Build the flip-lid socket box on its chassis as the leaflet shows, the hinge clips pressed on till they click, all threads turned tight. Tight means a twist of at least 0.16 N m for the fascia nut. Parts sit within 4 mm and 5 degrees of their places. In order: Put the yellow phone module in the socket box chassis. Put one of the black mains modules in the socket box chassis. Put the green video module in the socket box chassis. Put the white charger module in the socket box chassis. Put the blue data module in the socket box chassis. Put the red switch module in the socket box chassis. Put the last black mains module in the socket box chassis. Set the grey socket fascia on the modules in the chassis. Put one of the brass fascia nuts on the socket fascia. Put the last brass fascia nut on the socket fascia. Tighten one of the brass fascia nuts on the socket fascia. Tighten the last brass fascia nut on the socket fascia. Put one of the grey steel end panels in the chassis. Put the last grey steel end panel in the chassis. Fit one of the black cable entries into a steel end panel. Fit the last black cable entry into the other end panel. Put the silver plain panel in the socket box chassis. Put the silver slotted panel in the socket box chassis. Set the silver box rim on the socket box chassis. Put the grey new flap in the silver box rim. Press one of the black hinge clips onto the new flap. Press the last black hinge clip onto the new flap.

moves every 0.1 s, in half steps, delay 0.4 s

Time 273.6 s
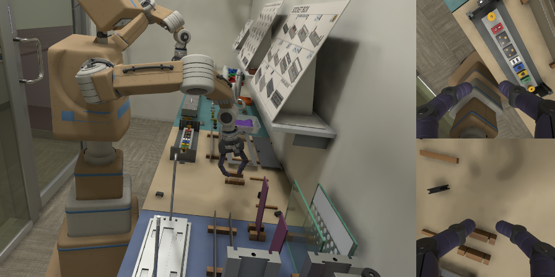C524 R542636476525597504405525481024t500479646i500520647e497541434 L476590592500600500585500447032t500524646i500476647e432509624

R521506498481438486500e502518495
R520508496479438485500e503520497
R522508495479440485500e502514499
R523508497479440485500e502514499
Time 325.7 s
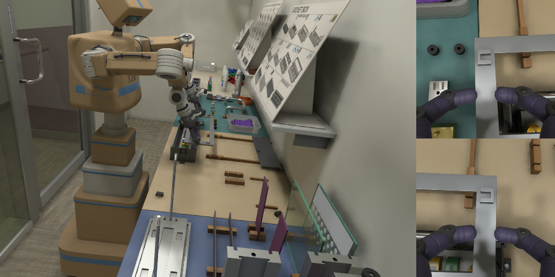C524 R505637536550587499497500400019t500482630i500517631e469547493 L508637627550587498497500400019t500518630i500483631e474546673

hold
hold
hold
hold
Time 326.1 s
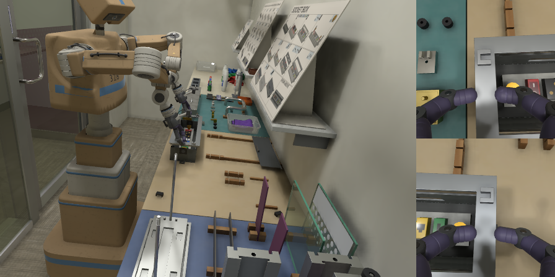C524 R492637531550587499497501400019t500482630i500517631e456547488 L495637622550587499497500400019t500518630i500483631e461547668

hold
hold
R496502500501500502500 L497504499501500502500
R495508498500500504500 L497508497500500504500
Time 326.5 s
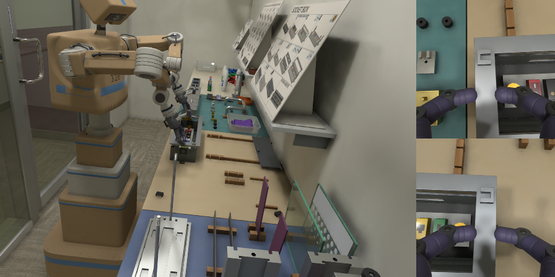C524 R492638531549587499497500400019t500482630i500517631e456547488 L495637623550587498497500400019t500518630i500483631e461546668

R495512498500502504500 L497510497
R496510500 L497510499501502502500
R496508500 L497508499
R498506501 L498506501
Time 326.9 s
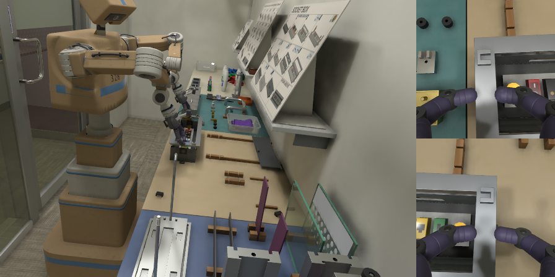C524 R492638531549587499497500400019t500482630i500517631e456547487 L495638622549587499497500400019t500518630i500483631e461547668

R498506501 L498508501
R498508501 L496508502
L496504500500500500500
hold
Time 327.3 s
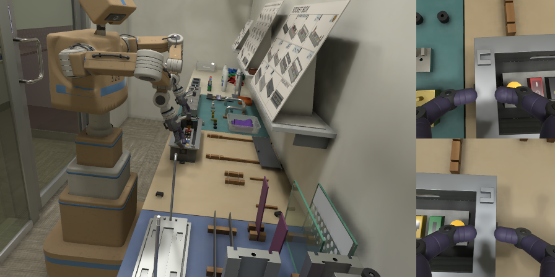C524 R492641531547588498496500400019t500482630i500517631e456549488 L495641622548588498496500400019t500518630i500483631e462549668

hold
hold
hold
hold
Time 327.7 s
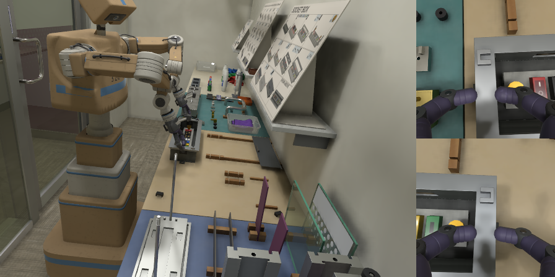C524 R492643531547588498496500400018t500482630i500517631e457551488 L495643622548588498496500400019t500518630i500483631e462550668

R497498499
R497498497 L497496497
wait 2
Rt500509495i500486492 L496498502t500491495i500515491
Rt500503499i500495498 Lt500497499i500506498
Rt500499500i500501500 Lt500501500i500499500
Rt500497500i500503500 Lt500503500i500496500
Rt500494500i500506500 Lt500506500i500494500
Rt500494500i500507500 Lt500506500i500493500
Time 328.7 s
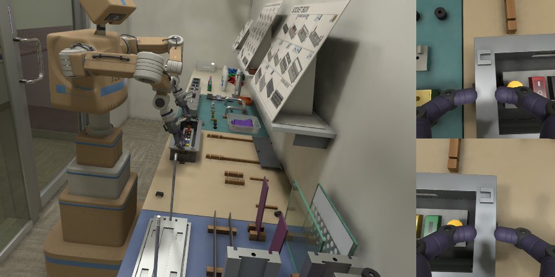C524 R492643530547588499496500400019t500482630i500517631e456551487 L495643622548588498496500400019t500518630i500483631e462550667

hold
hold
Ri500501500
hold
R496494502 L497494499t500499500
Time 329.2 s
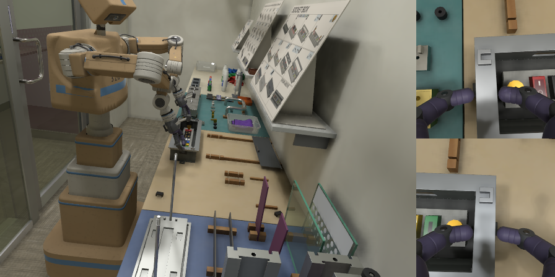C524 R492643530547588498496500400028t500477631i500521631e456551487 L495643622548588498496500400028t500524631i500478631e462550667

R494482502 L496482500
R494468500 L493468499
R491460499 L492460501
R491462499 L491462499
R494476500 L494474500
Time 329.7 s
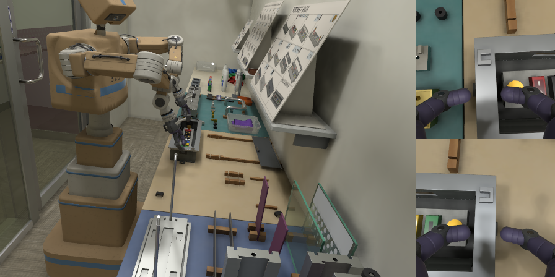C524 R492643530547588498496500400033t500475630i500524631e456550487 L495642622548588498496500400033t500525630i500476631e462550667

R498490501
hold
hold
R496482500503504501500 L496484506498498501500t500495500i500506500
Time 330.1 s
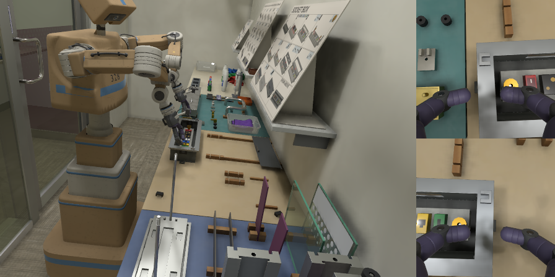C524 R491635530548588499496500400033t500475630i500524631e455546487 L494635622548588498496500400032t500524630i500476631e461545668

R492468497508512503500 L492472516496494500500
R488456496516528507500 L486466529491488499500
R484454493522544511500e487466488 L479468543484480502500t500497500i500504500
R484452492524554512500e483450496 L472468565476468503500
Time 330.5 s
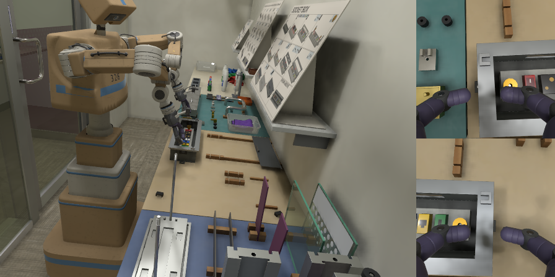C524 R491635530547588498496500400033t500475630i500524631e455545487 L494635622547588498496500400032t500524630i500476631e461544668

R482454492524558512500e484458492 L468470580467458505500t500501499i500503499
R479456491525558514500e483472485 L468476576467458505500t500498498i500507497
R480460489523558514500e483476485 L474484563472464505500t500500499i500502499
R482462488522560513500e483468494 L477488555476466505500t500499500i500499500
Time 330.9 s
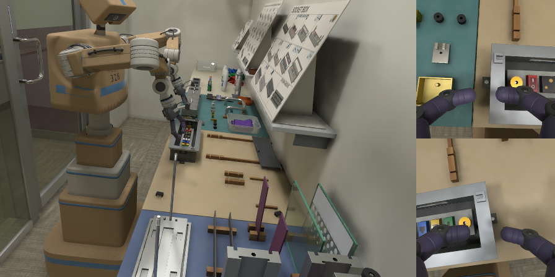C524 R488627529542591499473512405033t500475630i500524631e453539484 L491628629547588496507491401020t500519630i500482631e457541676

R482464488520560513500e483470496 L478490552476468505500t500500501
R480464489519562514500e484474493 L477492555474466506500i500497501
R481464490518562512500e482468499 L474494558473466507500
R481466490516560513500e482470499 L476494553477468507500
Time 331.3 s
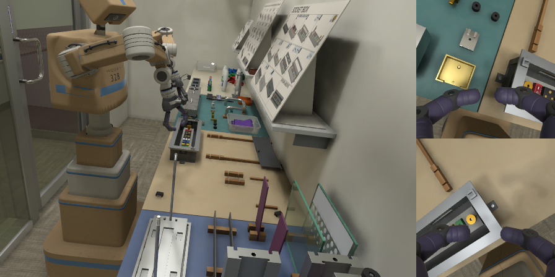C524 R484618527533594499435522428033t500475630i500524631e449531481 L485624644547588489535470411015t500518629i500486629e444542698

R480466489514562514500 L477496550477470507500
R481466486512564514500e484480498 L474500563475466508500
R482466488512562513500e481474501 L470504575471464509500
R480464489510562513500e484478498 L470510570476468510500
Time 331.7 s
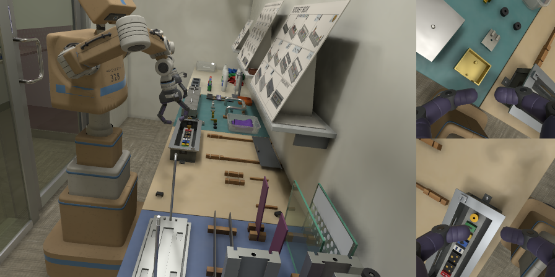C524 R481611525525597499409523467033t500475630i500524631e445525480 L480623656546587484557457430018t500518630i500483630e427547712

R478464487508562514500e483476500 L475516555483476507500
R477462486508564514500e479472502 L483522537491486504500
R476460484505562513500e478474500 L487524522496494502500
R474460483503558512500e477474503 L494514511
